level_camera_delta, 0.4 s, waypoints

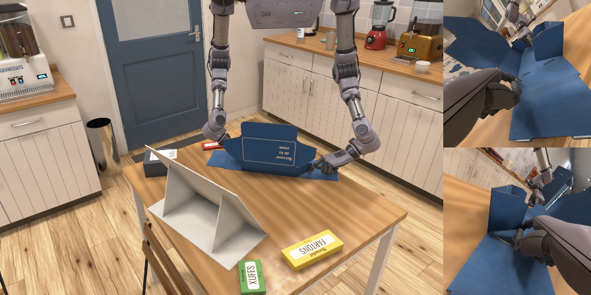R 79 817 1230, 24 97 -7, 91 -25 -34, 0, tips 33 78 94, 26 110 121, 5 40 64, -11 37 59, -27 36 54. L 399 799 1090, -26 97 -2, 96 26 7, 0, tips 33 -78 94, 26 -109 122, 5 -41 64, -11 -38 59, -27 -36 55. Base. Camera 810, -2 51 86, 100 4 0

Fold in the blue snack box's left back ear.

R499511507502499507500t500499500i498477506m500500500r500500501l500500500 L494495522500496504500t500500501i500498499m500500500r500499500l500500500
